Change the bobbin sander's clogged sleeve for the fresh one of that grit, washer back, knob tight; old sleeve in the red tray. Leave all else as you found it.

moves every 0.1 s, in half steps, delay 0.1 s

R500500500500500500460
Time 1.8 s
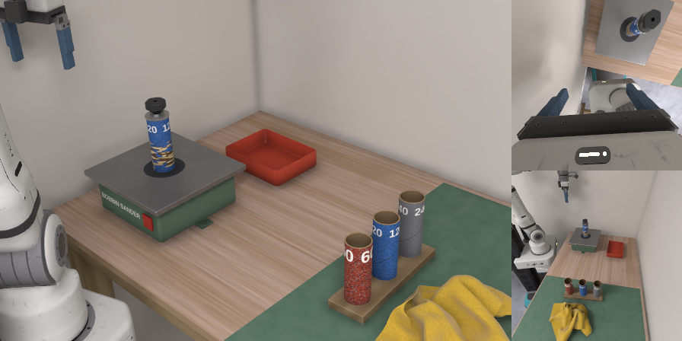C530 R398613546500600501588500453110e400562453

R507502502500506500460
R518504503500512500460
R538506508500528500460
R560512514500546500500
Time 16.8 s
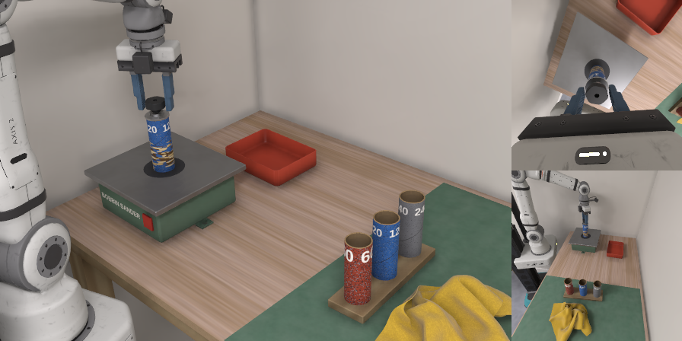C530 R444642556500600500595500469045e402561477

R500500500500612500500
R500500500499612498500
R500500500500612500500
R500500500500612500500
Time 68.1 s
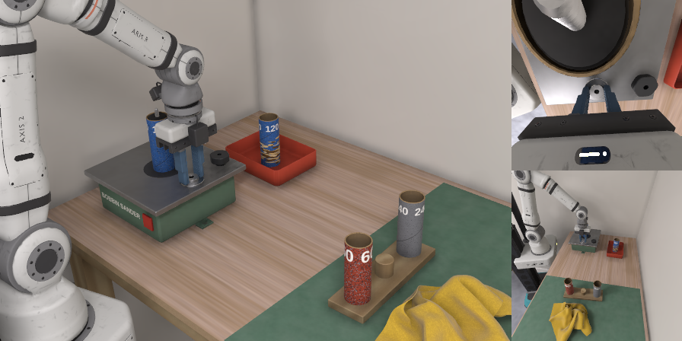C530 R460672541500600500571500570027e408561482

R500404500
R499386502
R493384506
R476396526500500500500
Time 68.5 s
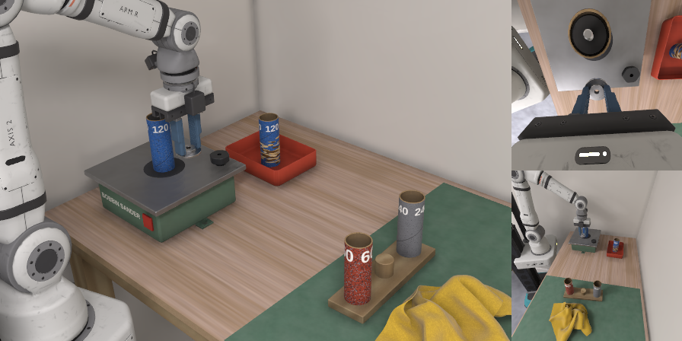C530 R459655541500600500571500570027e403561476

R457416546
R441448563
R434480567
R448504552
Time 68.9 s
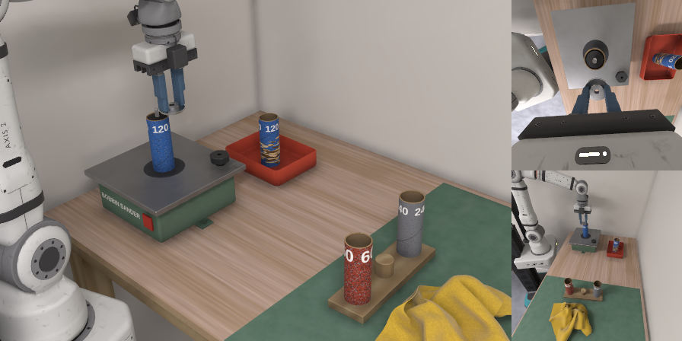C530 R452637549501600500571500570027e400560473

R470516532
R489520512
R497518505
R498514501
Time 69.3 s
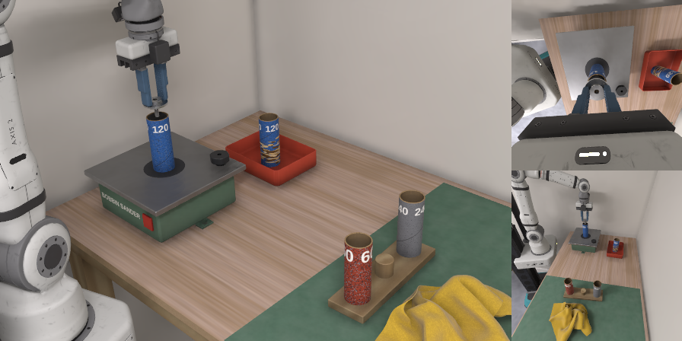C530 R444640556500600500571500570027e402561476

R500512500
R500508500
hold
hold
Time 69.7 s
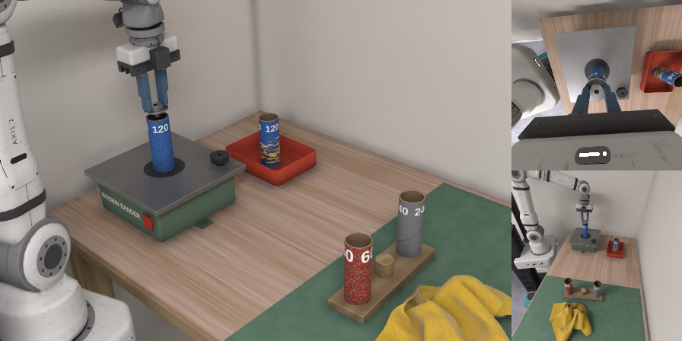C530 R444642556500600500571500570027e402561477

hold
R500508500
R500516500
R500518500
R500514500
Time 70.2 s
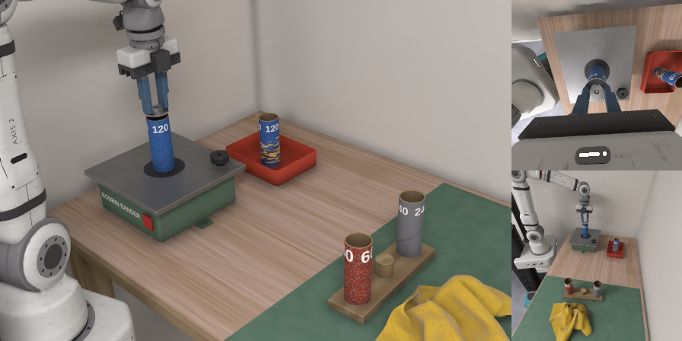C530 R444644556500600500571500570027e402561477

hold
R499502498500500500517
hold
hold
R500502500
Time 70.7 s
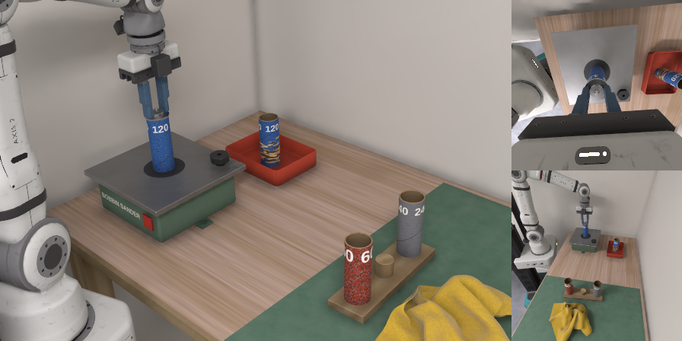C530 R444645556500600500571500570027e402561477

hold
hold
hold
hold
hold
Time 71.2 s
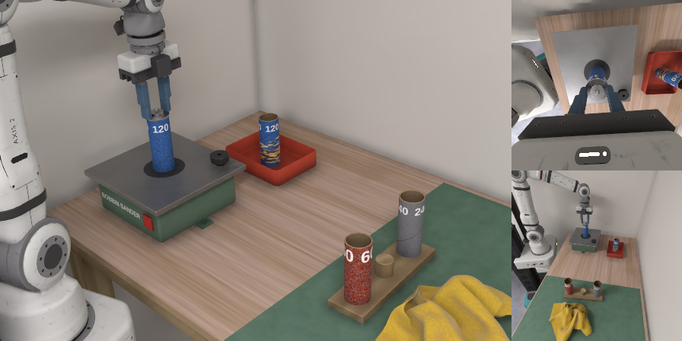C530 R444645556500600500571500570040e402561477

hold
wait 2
R500486500500498500500
R502470499500494500500
R513458501500488500500
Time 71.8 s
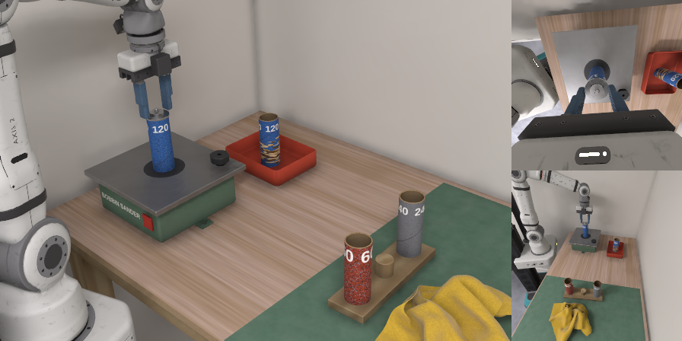C530 R444644556500600500571500571044e402561477

R530458502500478500500
R561472501500464500500
R587490500500450500500
R602508500500442500500
